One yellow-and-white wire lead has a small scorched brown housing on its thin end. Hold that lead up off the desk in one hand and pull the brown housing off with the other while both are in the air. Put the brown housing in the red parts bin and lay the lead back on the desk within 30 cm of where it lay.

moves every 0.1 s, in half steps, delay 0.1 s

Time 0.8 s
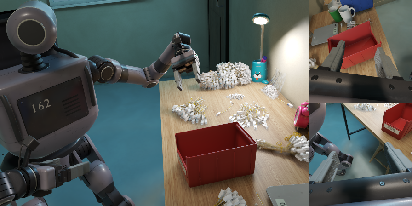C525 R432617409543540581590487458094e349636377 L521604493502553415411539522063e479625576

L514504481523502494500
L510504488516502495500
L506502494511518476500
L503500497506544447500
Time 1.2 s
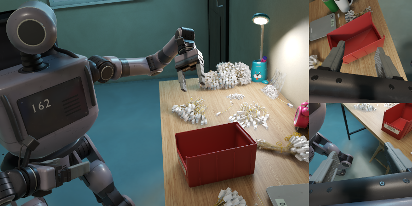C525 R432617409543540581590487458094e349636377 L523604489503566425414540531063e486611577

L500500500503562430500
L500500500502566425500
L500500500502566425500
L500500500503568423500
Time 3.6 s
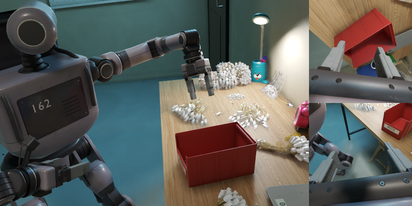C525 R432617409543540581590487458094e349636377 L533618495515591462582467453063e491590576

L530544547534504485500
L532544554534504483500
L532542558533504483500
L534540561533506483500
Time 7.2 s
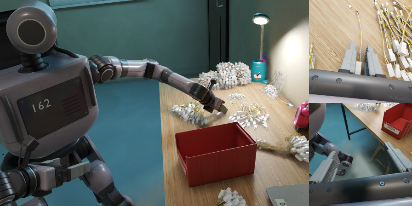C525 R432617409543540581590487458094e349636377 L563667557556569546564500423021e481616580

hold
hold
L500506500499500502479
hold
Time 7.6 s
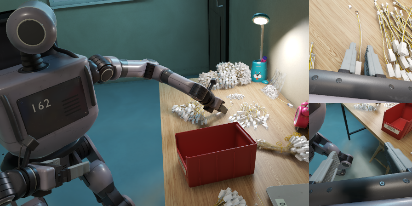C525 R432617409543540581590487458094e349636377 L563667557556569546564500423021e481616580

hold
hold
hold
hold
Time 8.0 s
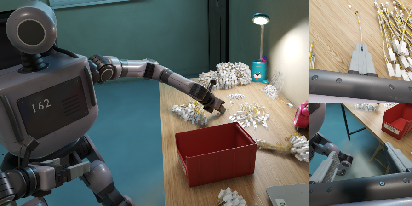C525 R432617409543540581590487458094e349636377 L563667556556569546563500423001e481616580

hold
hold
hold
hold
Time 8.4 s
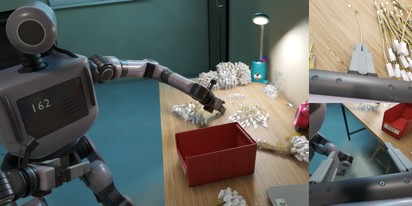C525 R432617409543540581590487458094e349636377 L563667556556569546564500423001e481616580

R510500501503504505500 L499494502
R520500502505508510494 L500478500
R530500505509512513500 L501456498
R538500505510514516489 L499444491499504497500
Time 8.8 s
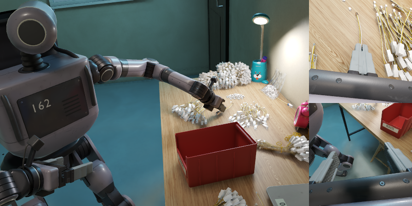C525 R435617409545540580589493454094e350636376 L563664556555570546564500423001e481615580

R540502506511516518500 L491446474492516498500
R542500505511516520496 L484450457487526496500
R540500506511516520500 L482458450483530495500
R541502504511518518496 L482466449483530495500
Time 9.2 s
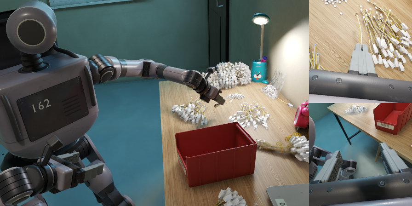C525 R444617411548540578583509444079e356635376 L561652550562571532552493415001e477616583

R541502504511518518500 L480470448483532495500
R541500504511516518496 L479472447485532495500
R542502507511516518500 L479470447483532495500
R540502506511516518495 L479470447483532495500
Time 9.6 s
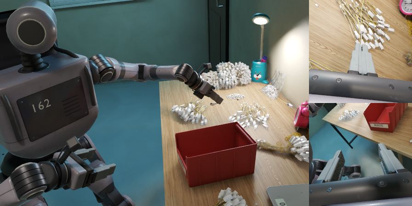C525 R453618412552540575572526436071e362633377 L557645538570571507530480407001e470621585

R540502506511516518500 L475470444483532495500
R541500504511516520496 L474468442482532497500
R541502504511516520500 L471468439482530497500
R541502504511518518496 L466470433483530495500
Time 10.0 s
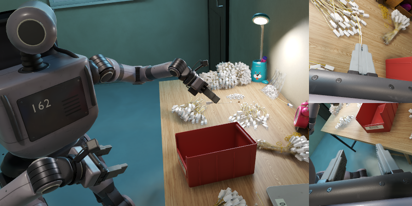C525 R462618413555542572559541431062e368631377 L551638526571568480506466406001e465625586

R542502507511518518500 L463470424483532495500
R541500504511516518496 L459472416482532497500
R541502504511516518500 L454476411484528497500
R541502504511516518495 L450478405487526496500
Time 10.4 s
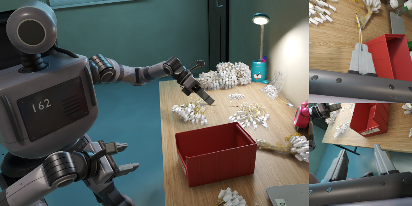C525 R472618414558544568543555428054e375629378 L543632508565561455482455413001e465626585

R538502505511516520500 L450484405490520497500
R540502506511518520496 L447490406492516500500
R541502504511516518500 L449492407492514500500
R539502504511516518496 L451494409492512500500
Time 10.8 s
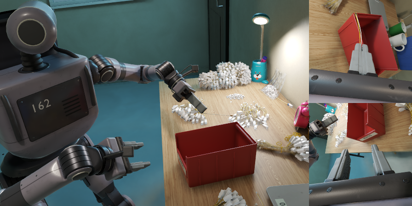C525 R481619416560547565524566429045e381625380 L532629487559556442469449420001e473623583

R530502505508512515500 L462496427494510498500e551462476
R522500505505510510500 L472496449496508499500e539466481
R518500501506508508500 L476496457496506501500e539448483
R518502501506508508496 L477498459497506501500e536458478
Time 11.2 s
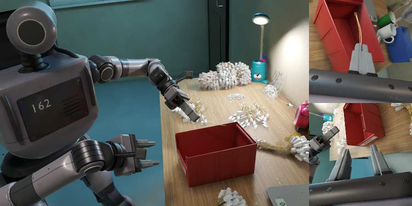C525 R487619416561550562511572432041e387622382 L524627472556552436463446424001e484614578

R520502504505508510500 L478498457498506499500e528504469
R522502503505508510500 L475496451496506499500e521558452
R522500503505510510500 L473496446496508499500e514576440
R524500503507510513495 L468494440494510498500e512570433
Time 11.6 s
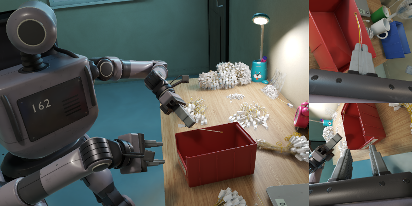C525 R492619417561551561501576435037e391620384 L518626461553551432460445427001e491615570

R530502503508512515500 L460492427494510498500e514570414
R538504505511516518496 L454492412494512498500
R540502506511516518500 L451490407492512498500
R536500505509516518500 L452492412492512498500
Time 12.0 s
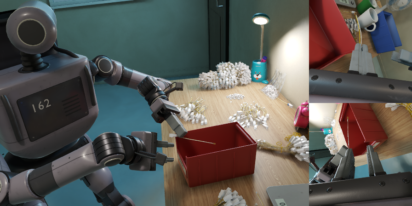C525 R499620418560554558485580441028e397616387 L509625443548547426453443433001e494630551

R528502504509512513500 L462494432494510498500
R520502504505508510500 L474496454496506499500
R510500501 L488498477
R502500501500502500497
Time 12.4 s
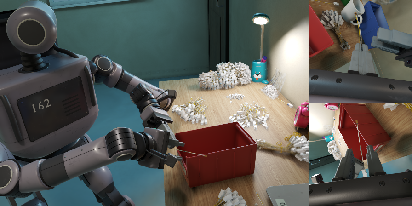C525 R505620419559557557473580447028e403611391 L502624430544544422448441438001e494637534

R499502497500502500497
R499500497500500500500
hold
hold
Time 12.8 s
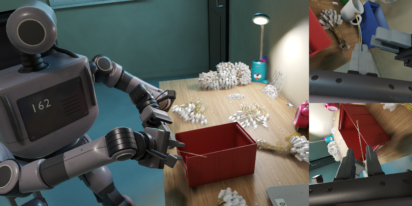C525 R504620418560557556473581447025e403611391 L502624430544544422448441438001e494637533

R505504506
R512510510500500500496
R516516515
R519520519500500500497
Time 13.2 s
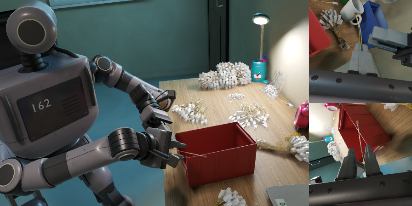C525 R506621420560557556473580447021e404611392 L502624430544544422448441438001e494637533

R521522519
R521522519
R516516515
R511510512
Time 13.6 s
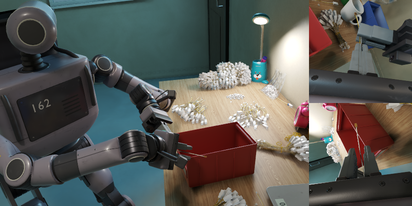C525 R511626424560557557473581447018e407611397 L502624430544544422448441438001e494637533

R505506504
R502502501500500500497
R500500500
hold
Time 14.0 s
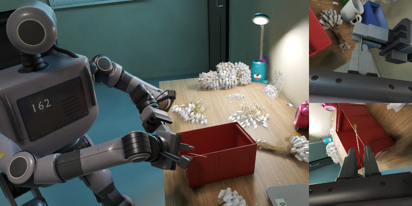C525 R512627425560557556473581447018e408611399 L502624430544544422448441438001e494637533

hold
R500500500500500500485
hold
hold
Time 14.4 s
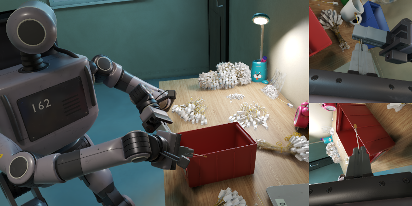C525 R512627425560557556473581447001e408611399 L502624430544544422448441438001e494637533

hold
hold
hold
hold
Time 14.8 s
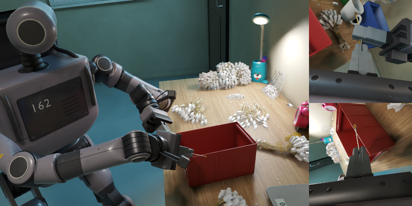C525 R512627425560557556473581447001e408611399 L502624430544544422448441438001e494637533

hold
L500500500500500500523
hold
hold
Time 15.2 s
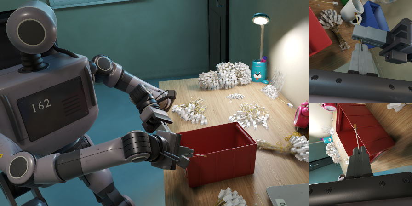C525 R512627425560557556473581447001e408611399 L502624430544544422448441438001e494637533

hold
hold
hold
L498494506
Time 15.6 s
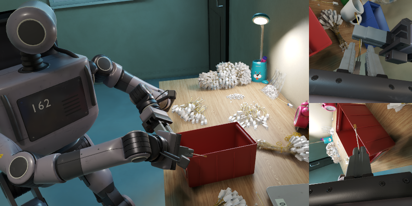C525 R512627425560557556473581447001e408611399 L502624430544544422448441438024e494637533

L497486516
L502480521503500505500
L511476520506500514500
L523480507510498522500e518478483
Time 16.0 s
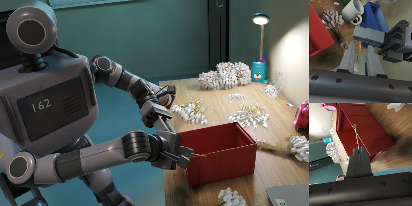C525 R512627425560557556473581447001e408611399 L502620433542546422450440437024e495635535

L531492489515498528500e516482461
L536500478515498532500
L537500476515498534500
L537500476515498532500
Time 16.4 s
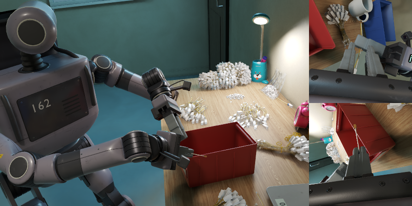C525 R512627425560557556473581447001e408611399 L509619431531562428465437430024e499630528

L537500476515498532500
L532500478512498529500
L524500484509500519500
L516500490507500513500
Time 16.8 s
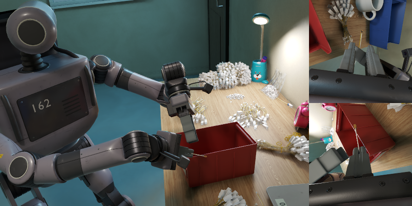C525 R512627425560557556473581447001e408611399 L516619426516575436480438424024e501625518

hold
hold
hold
hold
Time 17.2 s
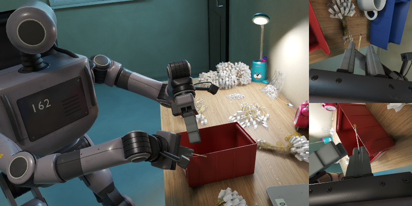C525 R512627425560557556473581447001e408611399 L517619425512577437482439423024e502623515

L506506495
L509514490500500500497
L514522483
L518524476
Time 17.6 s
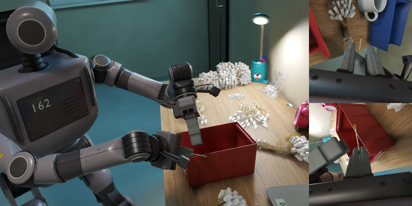C525 R512627425560557556473581447001e408611399 L518621423512577437482439422024e502623515

L518526474
L518526476498500499497
L515522484
L512516487
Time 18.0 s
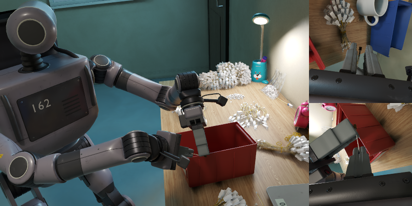C525 R512627425560557556473581447001e408611399 L522627418512577437482439423018e500624512

hold
L501502498
L500500500501498498482
hold
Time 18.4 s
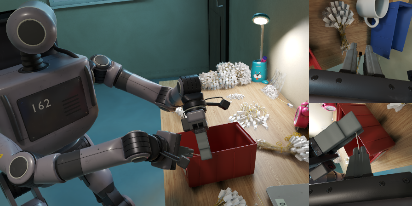C525 R512627425560557556473581447001e408611399 L524628417512576437482439423006e500625511

L500500500500500500500
hold
hold
hold
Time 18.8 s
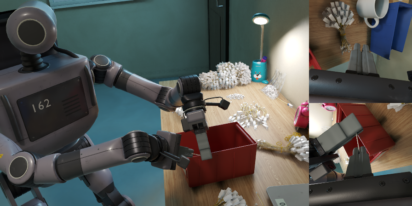C525 R512627425560557556473581447001e408611399 L524628417513576437482439423005e500625511

hold
hold
hold
hold
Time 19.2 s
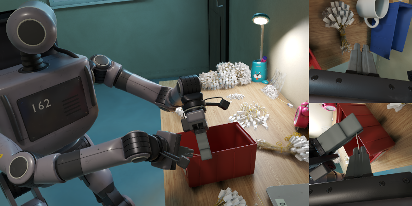C525 R512627425560557556473581447001e408611399 L524628417513576437482439423005e500625511

L504500499
L511500497
L518502495
L527502494
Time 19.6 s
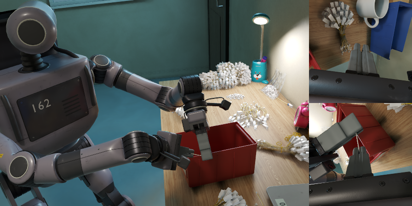C525 R512627425560557556473581447001e408611399 L524628416512577437482439423005e500624511

L536502492
L526502489
L517502493
L512500495
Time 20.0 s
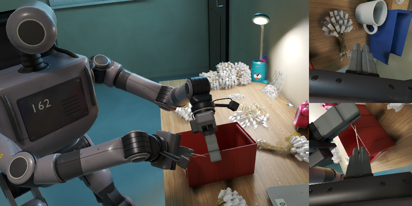C525 R512627425560557556473581447001e408611399 L530629415513577437482439423005e500623509

hold
hold
hold
hold
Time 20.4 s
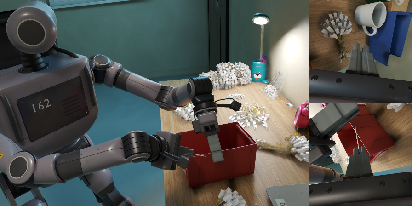C525 R512627425560557556473581447001e408611399 L531629414513576437482439423005e501622508

L507498513506496495500
L513494525509490490500
L518488537513486485500
L522488544519482481500
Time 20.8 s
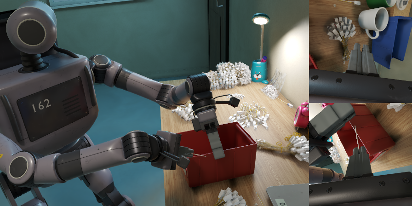C525 R512627425560557556473581447001e408611399 L533628418520579441483444419005e501621509

L526486550521480479500
L526486550521482479500
L526490552522482477500
L526494552522480477500
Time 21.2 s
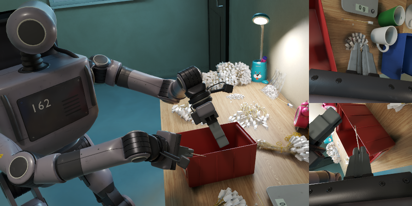C525 R512627425560557556473581447001e408611399 L538625429540581458488459409005e504618513

L524498551521480479500
L524502551521480479500
L524508551519480479500
L524514551519482479500
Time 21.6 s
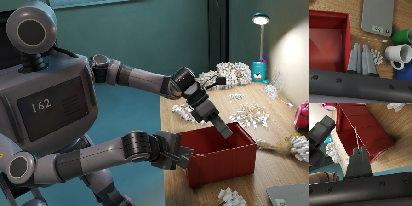C525 R512627425560557556473581447001e408611399 L544624441559578479497476403005e505615516

L525522554521482479500
L523524553521480479500
L521524553521480479500
L522522551521482479500
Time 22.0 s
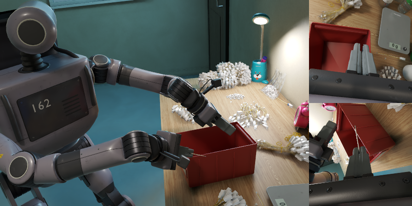C525 R512627425560557556473581447001e408611399 L549629452573569500509491401005e505616520

L519518541516484482500
L512514529510488486500
L506508514
hold
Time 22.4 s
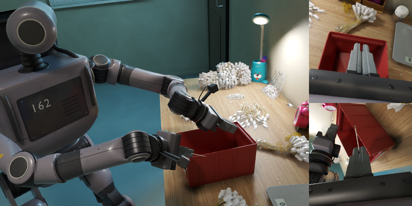C525 R512627425560557556473581447001e408611399 L553632461580559515519499402005e505617523

L500498500502500501500
hold
L500500500500500500500
hold
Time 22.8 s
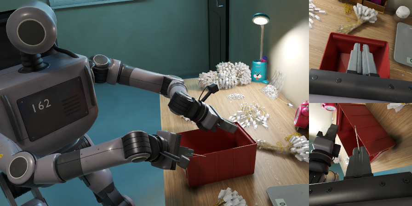C525 R512627425560557556473581447001e408611399 L553632461579559516519500402005e505617523

Le505486504
L498502499e513462506
Le515452507
L500500500499500502500e513452506
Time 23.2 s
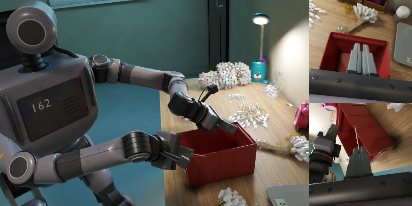C525 R512627425560557556473581447001e408611399 L553632461580558516519500402005e506613524

Le511450505
L500502500e509450505
L499502502e507450504
Le505450497
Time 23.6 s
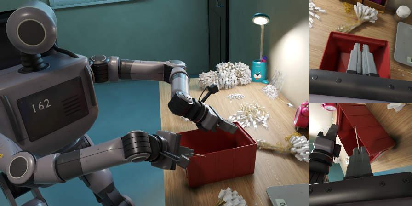C525 R512627425560557556473581447001e408611399 L553632461580558515519500402005e509602525

Le504448495
Re498502499 Le502450494
L498502499499500502500e499450491
Le497450489
